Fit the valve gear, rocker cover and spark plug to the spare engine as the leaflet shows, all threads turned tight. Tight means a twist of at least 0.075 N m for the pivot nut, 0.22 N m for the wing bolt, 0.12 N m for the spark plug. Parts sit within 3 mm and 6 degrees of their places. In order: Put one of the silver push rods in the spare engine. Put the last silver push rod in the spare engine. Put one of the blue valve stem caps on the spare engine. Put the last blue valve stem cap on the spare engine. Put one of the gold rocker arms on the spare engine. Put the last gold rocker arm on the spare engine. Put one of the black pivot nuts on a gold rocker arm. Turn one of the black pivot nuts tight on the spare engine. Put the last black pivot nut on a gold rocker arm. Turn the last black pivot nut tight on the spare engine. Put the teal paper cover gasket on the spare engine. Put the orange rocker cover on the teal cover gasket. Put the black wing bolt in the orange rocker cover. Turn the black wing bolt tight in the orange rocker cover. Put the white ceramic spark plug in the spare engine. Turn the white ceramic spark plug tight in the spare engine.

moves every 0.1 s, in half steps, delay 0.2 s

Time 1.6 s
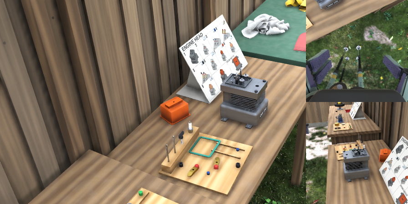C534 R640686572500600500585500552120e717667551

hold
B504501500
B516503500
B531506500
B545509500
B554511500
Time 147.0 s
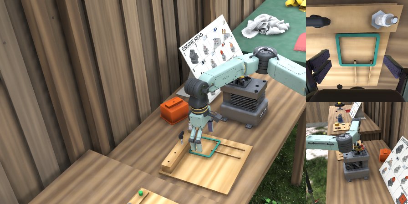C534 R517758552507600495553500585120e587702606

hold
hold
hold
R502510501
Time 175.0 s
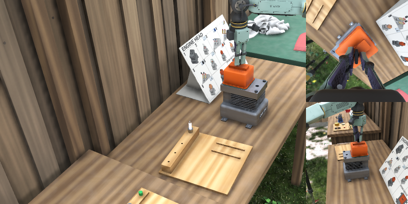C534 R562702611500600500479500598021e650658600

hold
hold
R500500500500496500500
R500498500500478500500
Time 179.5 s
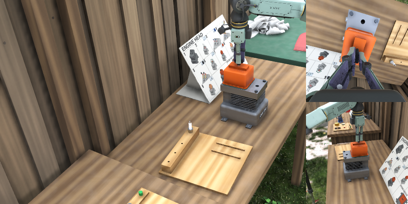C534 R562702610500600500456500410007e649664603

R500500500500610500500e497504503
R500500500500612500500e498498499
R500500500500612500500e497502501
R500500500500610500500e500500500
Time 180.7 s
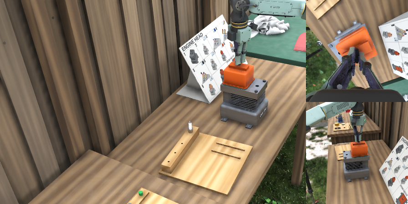C534 R562702610500600500463500593007e649661602

hold
hold
R499500502500500500537
hold
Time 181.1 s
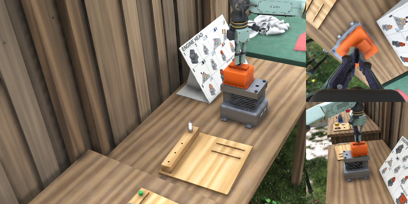C534 R562702610500600500477500597007e650660601

hold
hold
hold
hold
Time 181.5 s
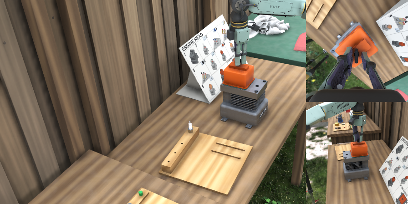C534 R562702611500600500478500597027e649660601

hold
hold
R500500500500496500500
R500500500500476500500
R498500499500450500500
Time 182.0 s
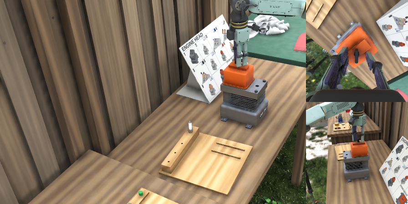C534 R562702611500600500477500597044e649660601

R498500499500420500500
R500500500500396500500e490548526
R502500501500386500500
R500502500500384500500
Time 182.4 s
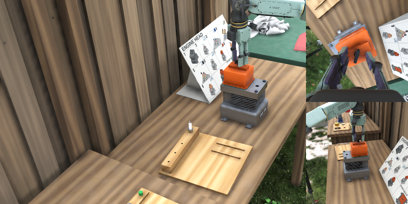C534 R562702611500600500447500585044e649664603

R500500500500384500500e494518510
R501500498500384500500e500498500
R500500500500384500500e500498500
R500502500500382500500e497502501
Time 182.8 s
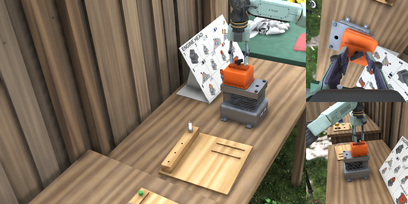C534 R562702611500600500402500519044e646672608

R500500500500382500500e497506503
R500500500500382500500e501496498
R500500500500382500500e501496498
R500500500500384500500e503498499
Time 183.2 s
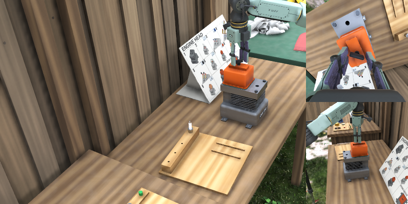C534 R562702611500600500420500440044e646673608

R500500500500384500500e503498499
R500500500500382500500e500502500
R500500500500382500500e503496497
R500500500500384500500e499506502
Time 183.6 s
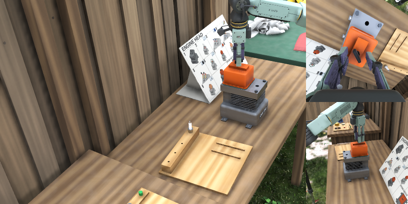C534 R562702611500600500491500400044e646672608

R500500500500386500500e502500501
R500500500500382500500e499504502
R500500500500384500500e503498499
R500500500500384500500e501498498
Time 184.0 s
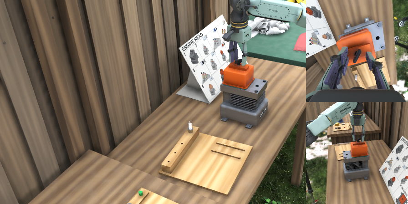C534 R562702610500600500568500427044e646672608

R500500500500382500500e500500500
R500500500500384500500e501496498
R500500500500382500500e497506503
R502500501500386500500e497500501
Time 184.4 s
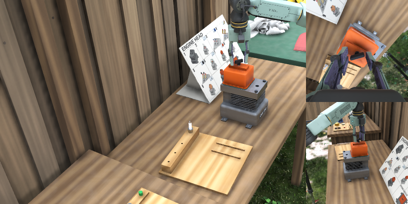C534 R562702611500600500600500501044e647672608

R500500500500384500500e496510505
R500500500500386500500e492518510
R500500500500406500500e497506503
R499500502500430500500
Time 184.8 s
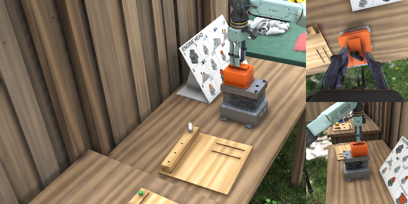C534 R562702611500600500566500575044e646673608

R500500500500462500500e501498498
R500500500500486500500
hold
hold
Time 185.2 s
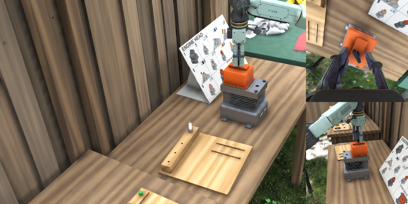C534 R562702611500600500520500598044e646675609

hold
hold
R500500500500500500460
R500500500500500500460
R500500500500500500460
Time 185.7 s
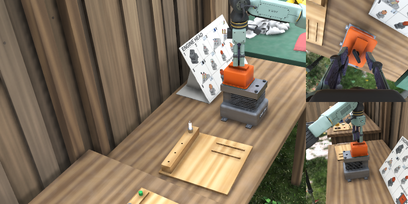C534 R562702611500600500520500598044e646674609

R500500500500500500462
hold
R500500500
hold
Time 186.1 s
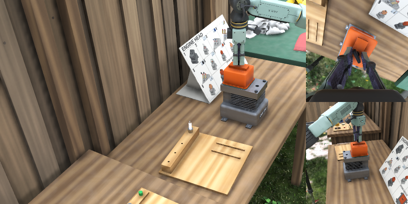C534 R562702610500600500519500598018e646674609

hold
hold
hold
R502500501500512500500
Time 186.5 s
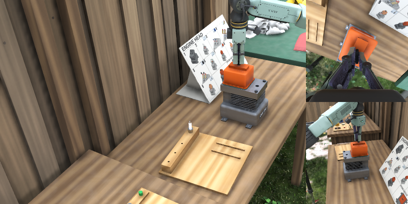C534 R562702610500600500520500598007e646674609

R502500501500534500500
R502500501500564500500
R502500501500594500500
R502500501501612498500e515450473
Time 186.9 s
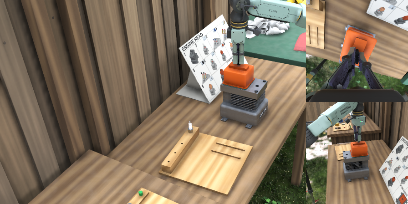C534 R562702611500600500534500594007e646673608

R502500501501616498500
R500500500500618500500e506474485
R500500500500618500500e501492496
R501500498500620500500e501496498
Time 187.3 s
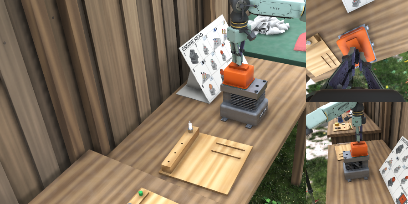C534 R562702611500600500590500543007e649665604

R501500498500618500500e500498500
R500500500500614500500e497504503
R500500500500616500500e497502501
R498500499500618500500e497504501
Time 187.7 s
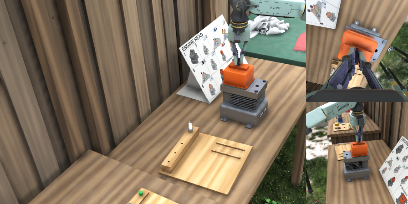C534 R562702611500600500592500461007e649664603

R498500499500618500500e499496497
R498500499500616500500e500498500
R498500499500618500500e500498500
R498500499500618500500e500500500
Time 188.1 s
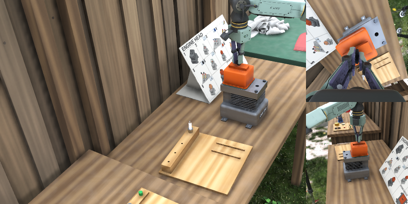C534 R562702611500600500534500406007e649664603

R497500501500616500500e497504503
R497500501500616500500e499504502
R497500501500616500500e498498499
R497500501500616500500e500500500
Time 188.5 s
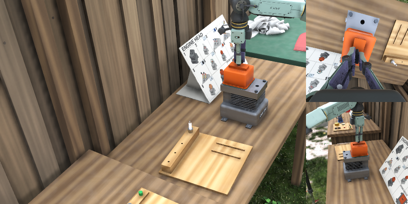C534 R562702610500600500452500412007e649664603

R497500501500616500500e501494496
R497500501500618500500e500500500
R499500502500618500500e500500500
R499500502500618500500e500500500
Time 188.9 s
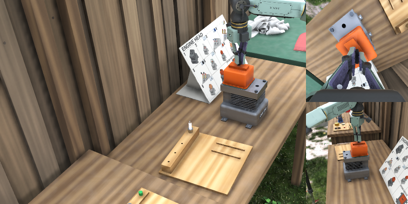C534 R562702610500600500403500475007e649664603

R499500502500616500500e497504503
R499500502500618500500e501494496
R499500502500618500500e503496497
R499500502500606500500e503488493
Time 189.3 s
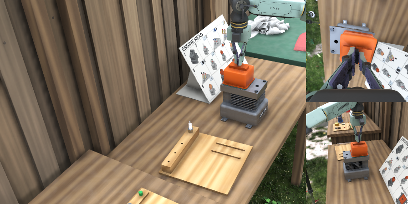C534 R562702610500600500416500555007e649664603

R501500503500586500500
R501500503500554500500
R501500503500524500500
hold
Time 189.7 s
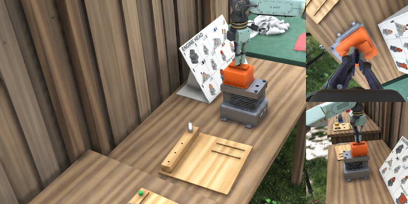C534 R562702610500600500470500595007e650661601

hold
R501500503500500500537
hold
hold
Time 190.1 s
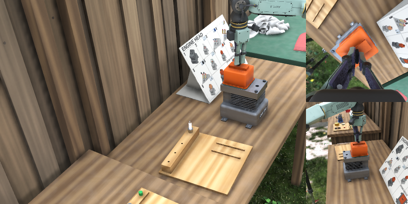C534 R562702610500600500476500597007e650660600

hold
hold
hold
hold
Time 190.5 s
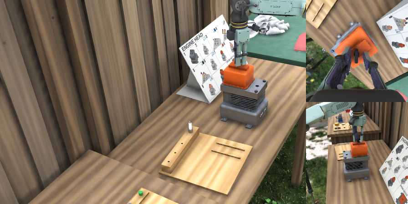C534 R562702611500600500476500597035e650660600

hold
R500500500500496500500
R500500500500476500500
R500500500500450500500
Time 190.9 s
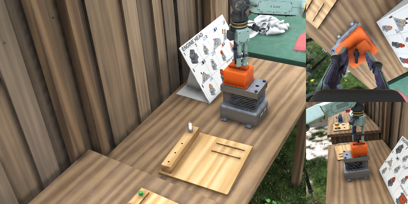C534 R562702611500600500475500597044e650660600

R498500499500420500500e491538524
R499500497500398500500
R500500500500388500500
R500500500500382500500
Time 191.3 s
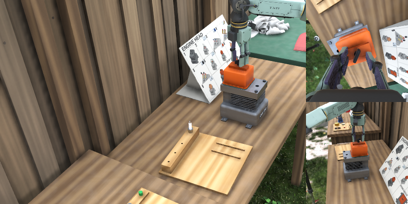C534 R562702611500600500438500578044e649664603

R500500500500386500500e493524512
R500500500500386500500
R500500500502384501500e497502501
R498502499500382500500e498498499
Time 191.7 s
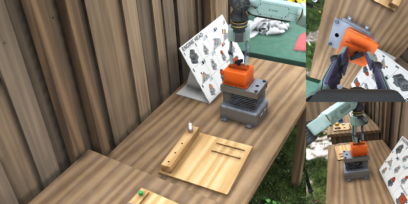C534 R562702611500600500400500508044e647672608

R501500498500386500500e501492496
R501500498500382500500e501496498
R500500500500386500500e500500500
R500500500500384500500e501496498
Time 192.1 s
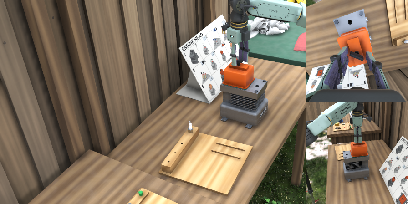C534 R562702610500600500428500431044e646672608

R500500500500384500500e499504502
R502500501500386500500e500500500
R500500500500386500500e499504502
R500500500500384500500e501496498
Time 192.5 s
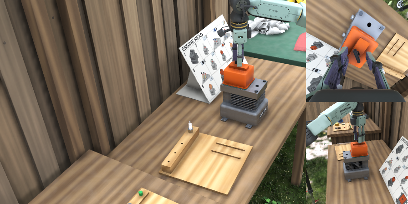C534 R562702610500600500502500400044e647672608

R500500500500382500500e501496498
R500500500500384500500e500500500
R500500500500384500500e501496498
R500500500500384500500e499508504
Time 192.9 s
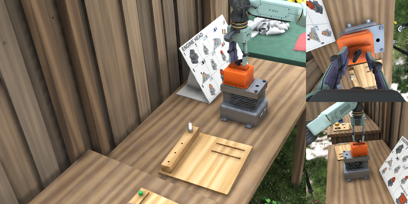C534 R562702610500600500575500434044e647672608

R500500500500382500500e500500500
R499500502500382500500e499504502
R499500502500386500500e501496498
R500500500500382500500e501496498
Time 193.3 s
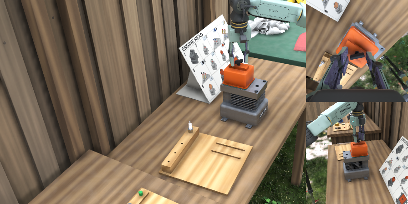C534 R562702610500600500599500511044e647673608

R500500500500382500500e500500500
R500500500500386500500
R500500500500406500500
R500500500500432500500
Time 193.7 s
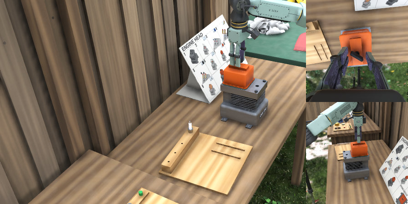C534 R562702611500600500559500581044e647672608

R500500500500462500500
hold
hold
hold
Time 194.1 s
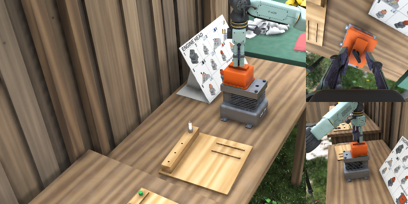C534 R562702611500600500520500598044e645678610

R500500500500500500460
R500500500500500500460
R500500500500500500460
R500500500500500500462
hold
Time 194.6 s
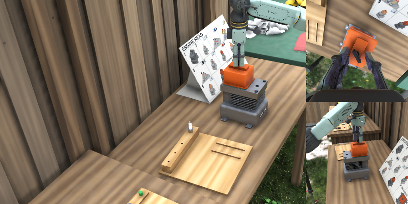C534 R562702611500600500520500598038e644678610

hold
hold
hold
hold
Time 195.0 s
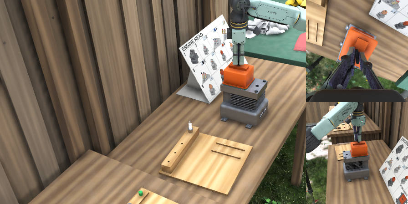C534 R562702611500600500520500598008e644678610

hold
R502498501500514500500
R502500501500536500500
R502500501500564500500e512468485
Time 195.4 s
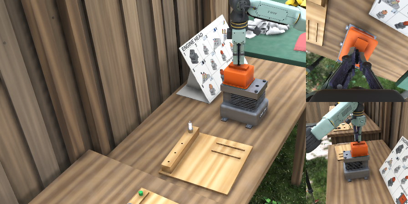C534 R562702611500600499520501598007e644678610

R502500501501594498500
R502500501501610498500
R502500501501616498500
R502500501500618500500
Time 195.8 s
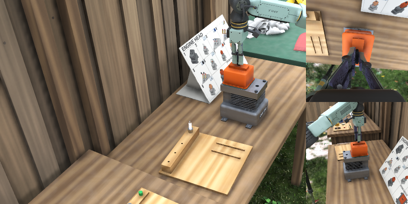C534 R562702611500600500558501581007e647673608

R501500498500618500500e509468482
R501500498500616500500e502478488
R501500498500616500500e499494497
R501500498500618500500e496506505
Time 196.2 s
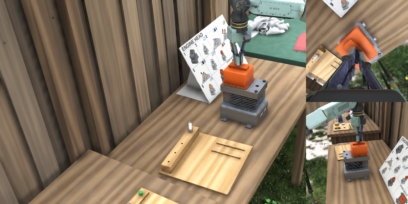C534 R562702611500600500599500512007e649665604

R499500497500616500500e497502501
R498500499500616500500e497500501
R498500499500616500500e498500499
R498500499500616500500e499496497
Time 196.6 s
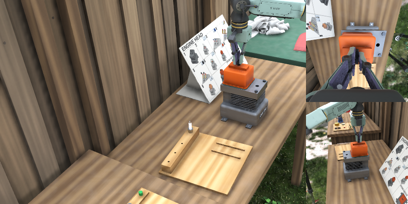C534 R562702611500600500576500435007e649664603

R498500499500618500500e498500499
R498500499500618500500e498496499
R497500501500616500500e497500501
R497500501500616500500e498498499
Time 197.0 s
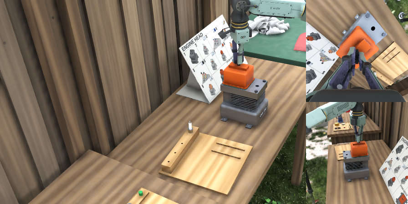C534 R562702610500600500503500400007e649664603

R497500501500618500500e500500500
R497500501500616500500e499504504
R497500501500616500500e499504504
R497500503500618500500e498498499
